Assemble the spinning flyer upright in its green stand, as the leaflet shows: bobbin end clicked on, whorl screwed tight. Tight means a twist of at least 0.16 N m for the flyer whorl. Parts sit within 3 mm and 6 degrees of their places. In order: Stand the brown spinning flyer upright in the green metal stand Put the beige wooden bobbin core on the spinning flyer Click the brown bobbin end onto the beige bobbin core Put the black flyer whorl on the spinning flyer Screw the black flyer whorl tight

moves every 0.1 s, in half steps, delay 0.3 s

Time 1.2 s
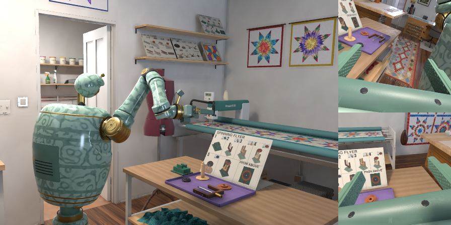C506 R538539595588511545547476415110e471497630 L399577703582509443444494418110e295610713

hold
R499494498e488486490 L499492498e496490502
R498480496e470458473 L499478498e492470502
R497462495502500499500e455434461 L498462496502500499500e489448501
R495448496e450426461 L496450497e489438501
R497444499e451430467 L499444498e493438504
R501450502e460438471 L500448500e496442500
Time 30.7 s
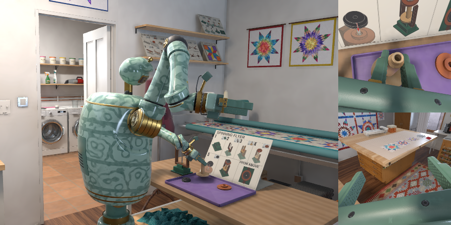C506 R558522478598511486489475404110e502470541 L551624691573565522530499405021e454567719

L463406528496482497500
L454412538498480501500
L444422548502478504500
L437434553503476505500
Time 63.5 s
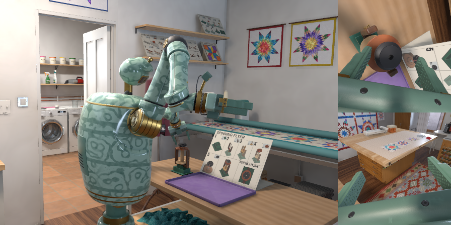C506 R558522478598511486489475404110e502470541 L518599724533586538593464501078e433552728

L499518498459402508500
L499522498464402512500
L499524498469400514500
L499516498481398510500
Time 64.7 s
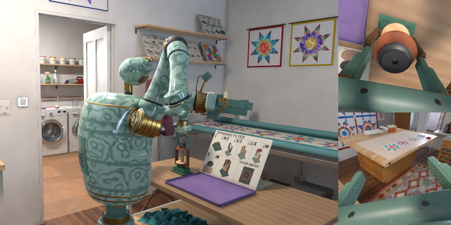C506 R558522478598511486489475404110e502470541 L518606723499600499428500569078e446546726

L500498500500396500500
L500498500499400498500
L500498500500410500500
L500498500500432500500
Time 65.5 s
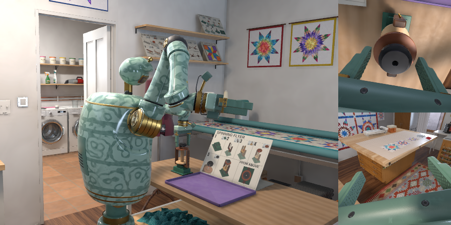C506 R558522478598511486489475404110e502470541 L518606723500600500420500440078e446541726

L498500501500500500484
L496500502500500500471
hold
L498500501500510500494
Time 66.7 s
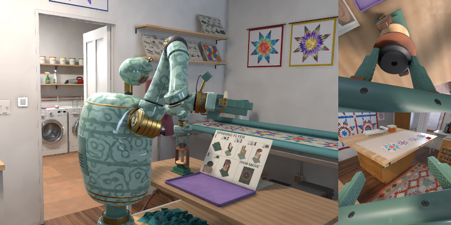C506 R558522478598511486489475404110e502470541 L517606723500600500400500506052e445543726

L500500500502624499500
L500500500502624499500
L500500500500622500500
L498500501500624500500
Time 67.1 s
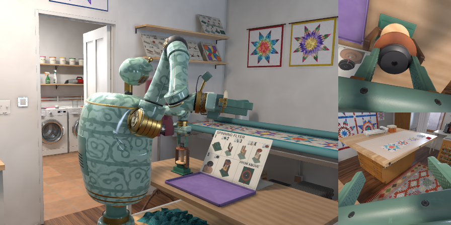C506 R558522478598511486489475404110e502470541 L517606723500600500441500581052e445546726

L498500501502624499500
L499500498502622499500
L499500498502622499500
L500500500502624499500
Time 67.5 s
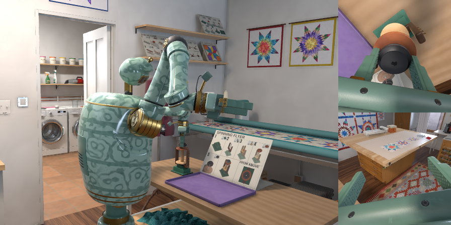C506 R558522478598511486489475404110e502470541 L517606723500600499526501597052e445550726

L500500500500622500500
L500500500500622500500
L499500498502622499500
L499500498502622499500
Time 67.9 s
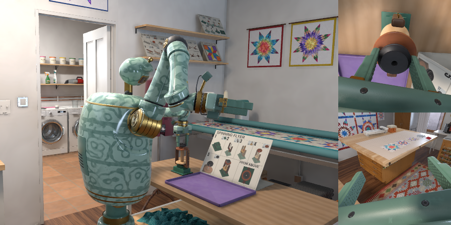C506 R558522478598511486489475404110e502470541 L517606723500600500591500541052e445554726

L500500500500624500500
L500500500500624500500
L498500501500622500500
L497500499500622500500
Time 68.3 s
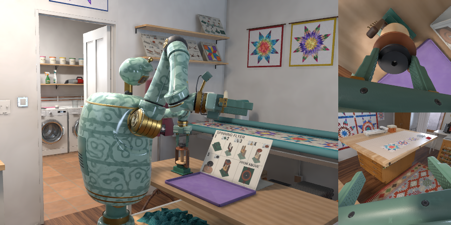C506 R558522478598511486489475404110e502470541 L517606723500600501590501456052e445558725

L499500498500622500500
L499500498500618500500
L500500500500590500500
L500500500497560499500
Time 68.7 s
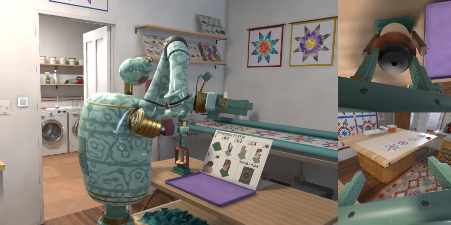C506 R558522478598511486489475404110e502470541 L517606723500600501532501405052e446562724

L499500498498544501500
L499500498500540500500
L499500498500540500500
L497500499500538500500
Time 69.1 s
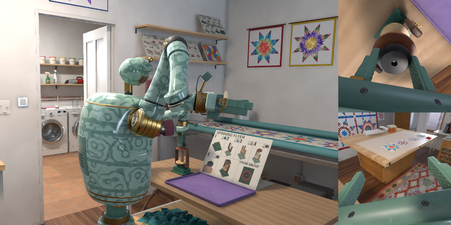C506 R558522478598511486489475404110e502470541 L518606723500600500457501410052e446565723

L497500499498524501500
L500500500498508501500
hold
hold
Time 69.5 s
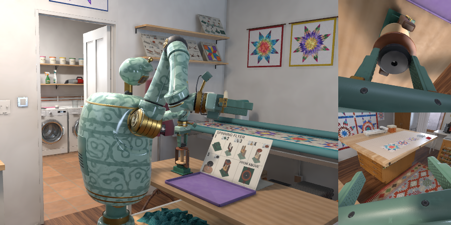C506 R558522478598511486489475404110e502470541 L518606723501600501433501426052e446567722

L497500499500500500520
hold
hold
hold
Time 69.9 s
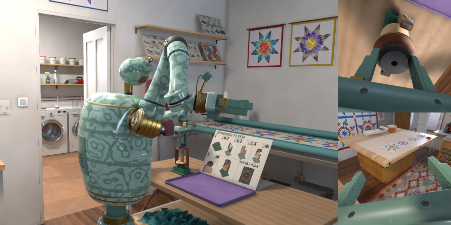C506 R558522478598511486489475404110e502470541 L518606723500600500430500429052e447567722

L500500500500492500500
L500500500500450500500
L500498500500406500500
L500498500500382500500
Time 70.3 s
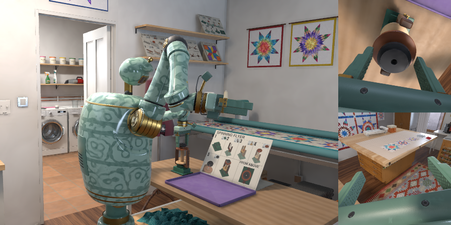C506 R558522478598511486489475404110e502470541 L517606723500600500430500429072e446567722

L499498498498378501500
L500498500498378501500
L500498500500378500500
L500500500500378500500
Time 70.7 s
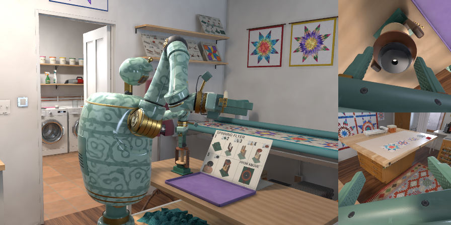C506 R558522478598511486489475404110e502470541 L518606723500600501479501402072e446564723

L497500499500376500500
L498498501500378500500
L500498500500378500500
L500498500500378500500
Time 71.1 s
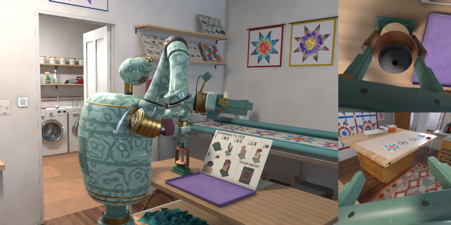C506 R558522478598511486489475404110e502470541 L518606723500600500562500422072e446559725

L499498498500378500500
L499498498500376500500
L499500498498378501500
L500500500498378501500
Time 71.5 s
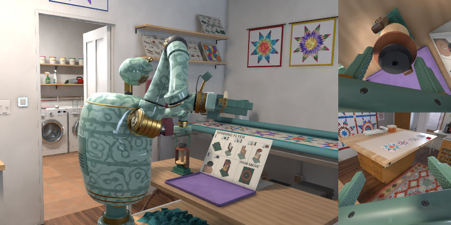C506 R558522478598511486489475404110e502470541 L517606723500600500600500499072e445556725

L500498500500376500500
L500498500500378500500
L500498500500378500500
L500500500498378501500
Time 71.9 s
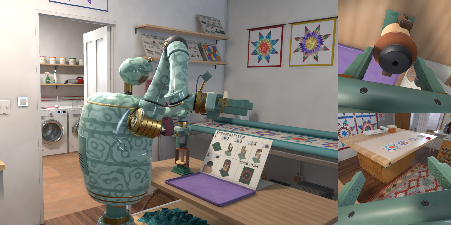C506 R558522478598511486489475404110e502470541 L517606723499600500564501577072e445552726

L499498498500378500500
L499498498499376498500
L498498501499378498500
L498498501498376501500
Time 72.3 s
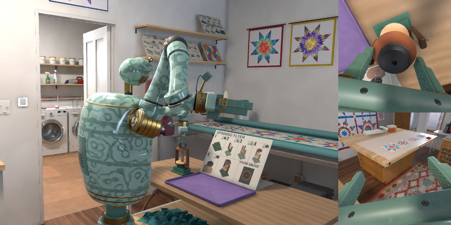C506 R558522478598511486489475404110e502470541 L517606723499600500481500598072e445549726

L500500500498376501500e506476499
L502500499500378500500
L499498498500378500500
L499498498500378500500
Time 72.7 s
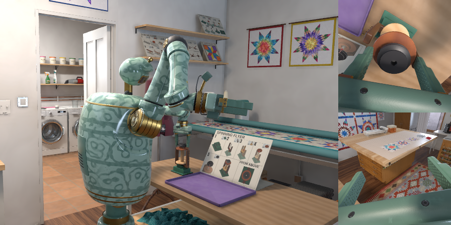C506 R558522478598511486489475404110e502470541 L517606723500600500412500547072e445545726

L500498500499388498476
L500500500500428500500
L499500498500472500500
hold
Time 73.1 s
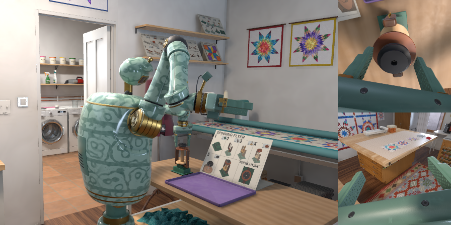C506 R558522478598511486489475404110e502470541 L517606723500600500408500461072e446541726

L498500501500508500500
L498500501500550500493
L498500501500594500504
L499500498500618500500
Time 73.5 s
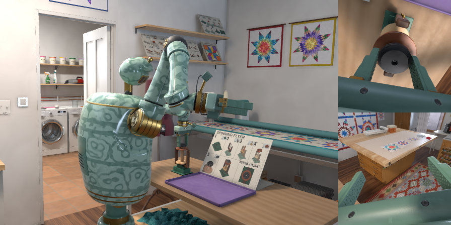C506 R558522478598511486489475404110e502470541 L518606723500600501425501434053e446540726

L500500500500622500500
L500500500500624500500
L498500501500622500500
L497500499502622499500
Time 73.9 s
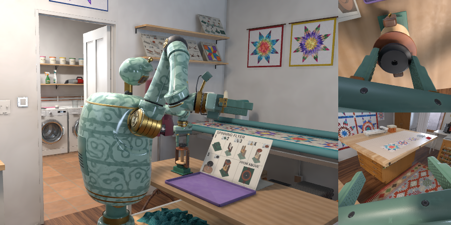C506 R558522478598511486489475404110e502470541 L517606723501600500401501483053e445542726

L499500498502622499500
L500500500502624499500
L500500500500624500500
L500500500500624500500
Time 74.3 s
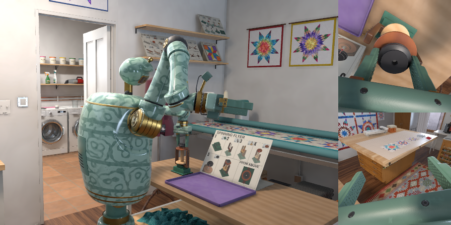C506 R558522478598511486489475404110e502470541 L517606723500600499424501565053e445546726

L500500500502624499500
L500500500502622499500
L500500500502624499500e502508499
L500500500502624499500
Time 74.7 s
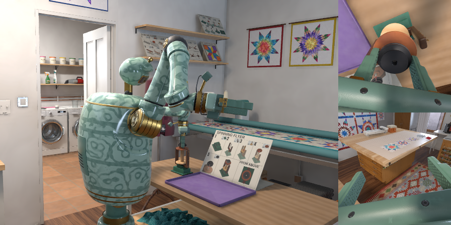C506 R558522478598511486489475404110e502470541 L517606723500600499492501600053e445550726

L500500500502622499500
L498500501500622500500
L500500500500622500500
L500500500501624497500
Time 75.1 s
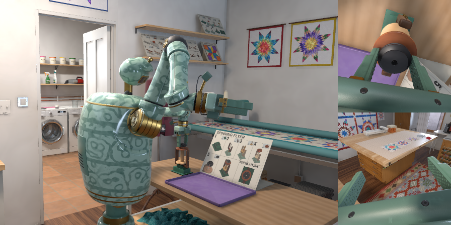C506 R558522478598511486489475404110e502470541 L517606723499600500580501560053e445552726

L499500498501624497500
L499500498500624500500
L500500500500622500500
L500500500500622500500
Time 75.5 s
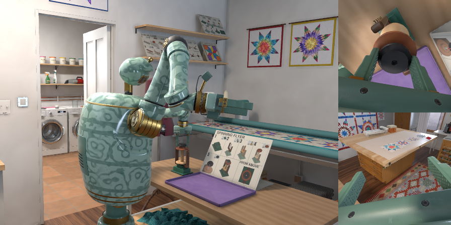C506 R558522478598511486489475404110e502470541 L517606723499600500597501476053e445556725

L499500498499622498500
L499500498499624498500
L499502498500622500500
L499502498500622500500
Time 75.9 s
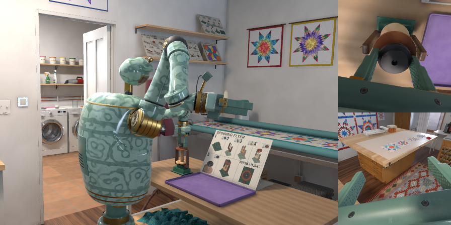C506 R558522478598511486489475404110e502470541 L518606723500600501543501410053e446560724

L499502498500616500500
L498502501498574501500
L498500501498528501500
hold
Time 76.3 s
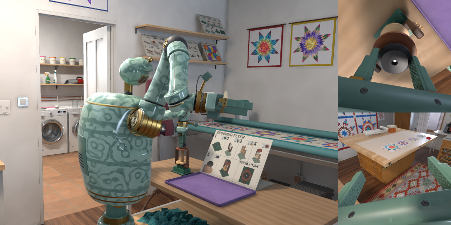C506 R558522478598511486489475404110e502470541 L518606723500600501467501406053e446564723

L499502498
L499502498500500500519
hold
hold
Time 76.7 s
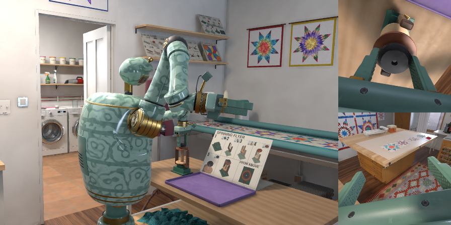C506 R558522478598511486489475404110e502470541 L518606723501600500430501429053e446566723

hold
L500498500498492501500
L499498498500450500500
L500498500500404500500
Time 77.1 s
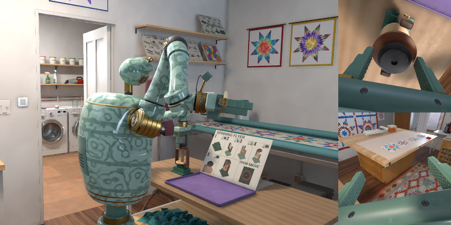C506 R558522478598511486489475404110e502470541 L517607723501600500430501429072e446566723

L498498501500382500500
L498498501498378501500
L499498498498376501500
L500498500500376500500
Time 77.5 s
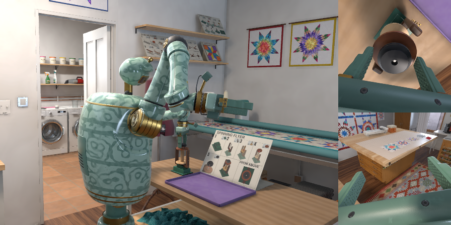C506 R558522478598511486489475404110e502470541 L518607723500600500468500405072e446564723

L500498500500378500500
L500500500500376500500
L500500500500374500500
L500498500500376500500
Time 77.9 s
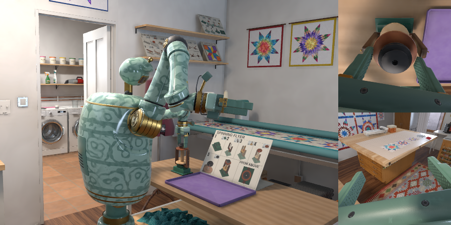C506 R558522478598511486489475404110e502470541 L518607723500600500544500410072e445560724

L497498499498376501500
L497498499498378501500
L500498500500376500500
L500500500500378500500
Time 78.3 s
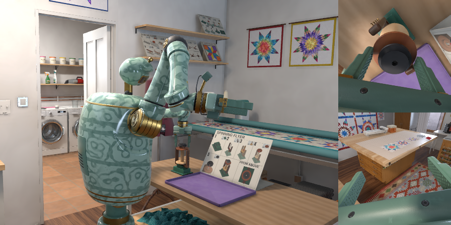C506 R558522478598511486489475404110e502470541 L518607723500600500599500489072e445556725

L499500498500376500500
L499498498498376501500
L500498500498378501500
L500498500500376500500
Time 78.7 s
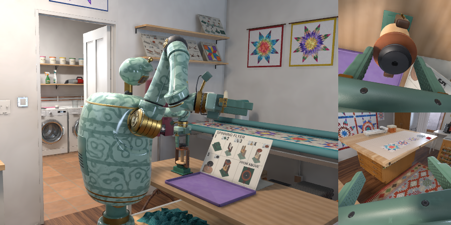C506 R558522478598511486489475404110e502470541 L517607723500600500571500571072e445553726

L500500500500378500500
L499500498500378500500
L500498500498378501500
L500498500497376499500
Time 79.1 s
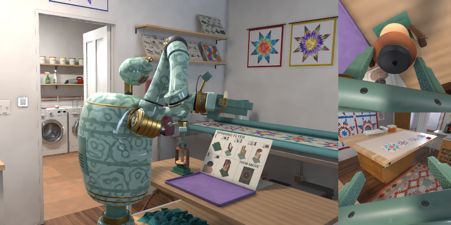C506 R558522478598511486489475404110e502470541 L517607723500600500500500600072e445549726

L500500500499376498500
L498498501500378500500
L499498498500378500500
L499498498500378500500
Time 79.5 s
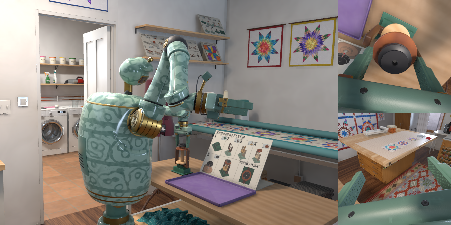C506 R558522478598511486489475404110e502470541 L518607723500600499416500554072e445546726

L500500500498376501500
L500500500498384501476e504480498
L500498500500426500500
hold
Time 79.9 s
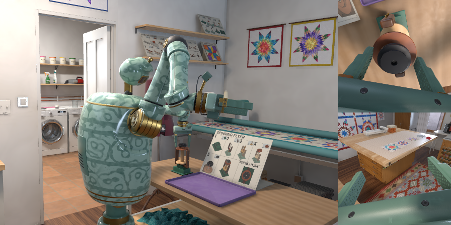C506 R558522478598511486489475404110e502470541 L517607723500600500405500469072e445543726

L499498498500496500500
L499498498500508500500
L500498500500550500493
L500498500500596500504
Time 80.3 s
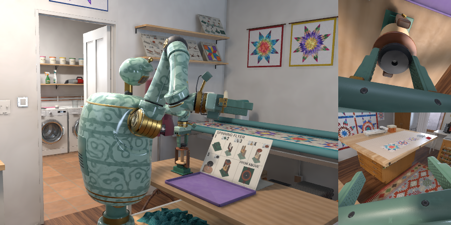C506 R558522478598511486489475404110e502470542 L517607723500600500428500431053e446540726

L500498500499620498500
L499498498501624497500
L499498498501624497500
L500498500502622499500
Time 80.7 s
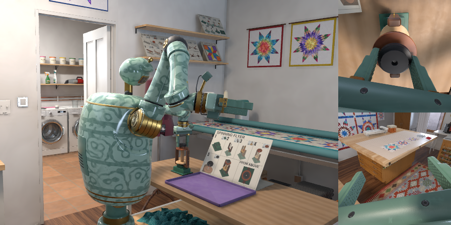C506 R558522478598511486489475404110e502470542 L518607723500600500405500470053e446542726

L500498500500624500500
L500498500500624500500
L499498498499626498500
L499498498499624498500e496510500
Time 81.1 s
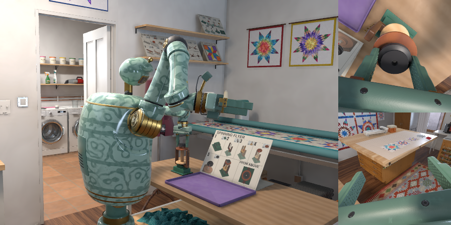C506 R558522478598511486489475404110e502470542 L517607723500600500417500556053e445546726

L499498498500624500500
L499498498500624500500
L499498498500624500500
L499498498500624500500
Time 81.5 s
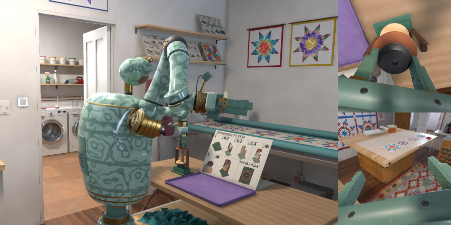C506 R558522478598511486489475404110e502470542 L517607723500600500492500600053e445549726

L499498498500624500500
L499498498500624500500
L497498499500626500500
L497498499500626500500
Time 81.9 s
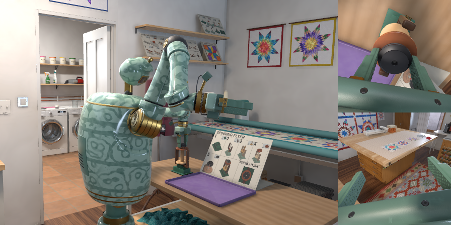C506 R558522478598511486489475404110e502470541 L518607723500600500565500576053e445552726

L498498501500624500500
L500498500500626500500
L499498498500624500500
L499498498502626499500
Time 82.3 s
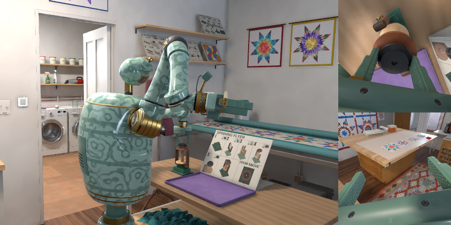C506 R558522478598511486489475404110e502470541 L517607723500600500599500485053e445556725

L497498499502626499500
L498498501500624500500
L500500500500624500500
L500500500500620500500
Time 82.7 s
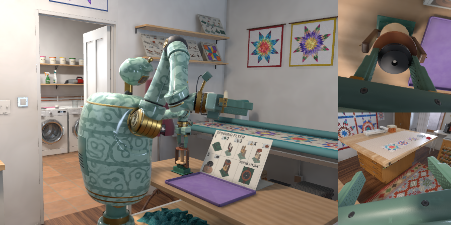C506 R558522478598511486489475404110e502470541 L517607723500600500559500419053e445560724

L499498498500596500500
L499498498500570500500
L499498498500554500500
L499498498500552500500
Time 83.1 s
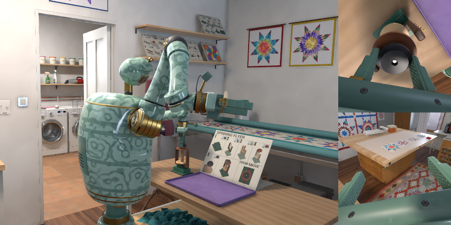C506 R558522478598511486489475404110e502470541 L517607723500600500466500406053e446564723

L499498498500546500500e509532486
L499500498500526500500
hold
L498500501
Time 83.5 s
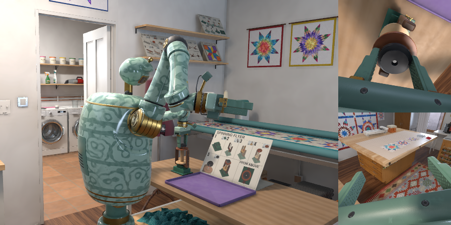C506 R558522478598511486489475404110e502470541 L517607723500600500431500427053e446566723

hold
L498500501500500500519
hold
hold
hold
